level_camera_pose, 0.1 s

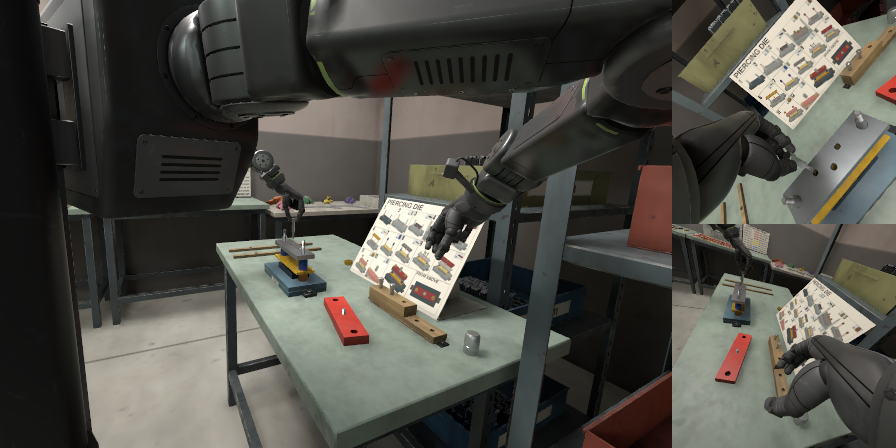R 186 141 565, -37 93 3, 9 0 100, 40, tips 12 13 105, 20 65 106, 5 66 106, -8 34 55, -17 33 50. L -133 169 1028, 1 100 0, -96 1 -27, 6, tips 12 -30 105, 21 -49 106, 5 -49 105, -8 -35 48, -18 -34 44. Base. Camera 372, 1 18 98, 100 -4 0
R547535391463593503509500600040t500500500i500500500m500500500r500500500l500500500 L467542507501600500404501473006t500500500i500500500m500500500r500500500l500500500 B500500500

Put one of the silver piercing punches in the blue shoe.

Rt500499500 L466544508500600500404500473000t502490497i499506498m500503499
